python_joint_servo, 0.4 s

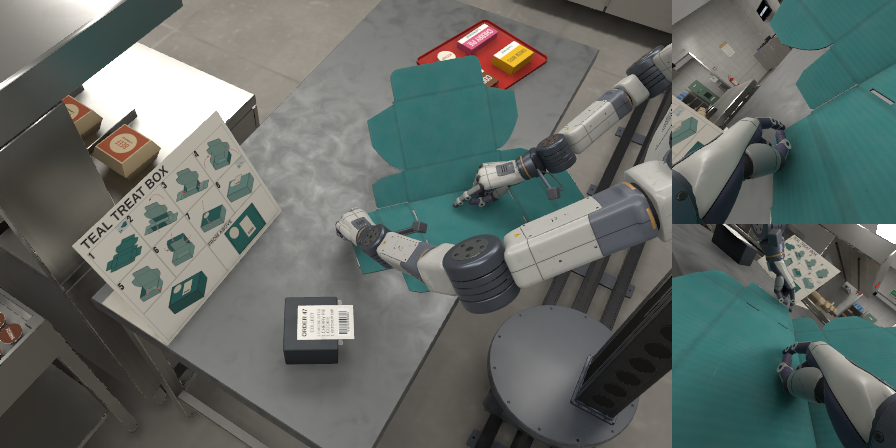R joints 19 30 -75 102 -18 -42 60, 404 6 834, 22 15 -97, 80 54 26, 0, tips 33 78 95, 28 109 122, 5 40 64, -10 37 59, -22 37 54. L joints 59 44 -106 67 23 3 55, 608 256 834, 17 -11 -98, -81 54 -21, 0, tips 33 -78 95, 29 -110 121, 6 -40 64, -10 -37 59, -22 -37 55. Torso joints 861. Base. Camera 229 964 2010, 31 -50 -81, -85 -53 0
right.servo_j([0.328, 0.528, -1.308, 1.779, -0.314, -0.726, 1.052])
right.gripper.move(0.000)
right.move_thumb(0.033, 0.078, 0.095)
right.move_index(0.028, 0.109, 0.122)
right.move_middle(0.005, 0.040, 0.064)
right.move_ring(-0.010, 0.037, 0.059)
right.move_little(-0.022, 0.037, 0.054)
left.servo_j([1.025, 0.766, -1.848, 1.169, 0.407, 0.055, 0.960])
left.gripper.move(0.000)
left.move_thumb(0.033, -0.078, 0.095)
left.move_index(0.029, -0.110, 0.121)
left.move_middle(0.006, -0.040, 0.064)
left.move_ring(-0.010, -0.037, 0.059)
left.move_little(-0.022, -0.037, 0.055)
torso.move(0.861)
base.move(0.000, 0.000, 0.000)

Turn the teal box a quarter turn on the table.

right.servo_j([0.374, 0.584, -1.341, 1.785, -0.246, -0.643, 1.006])
right.move_index(0.026, 0.096, 0.125)
right.move_middle(0.005, 0.040, 0.065)
left.servo_j([0.983, 0.826, -1.796, 1.232, 0.389, 0.043, 0.930])
left.gripper.move(0.001)
left.move_thumb(0.032, -0.078, 0.094)
left.move_index(0.029, -0.107, 0.122)
left.move_little(-0.022, -0.038, 0.055)
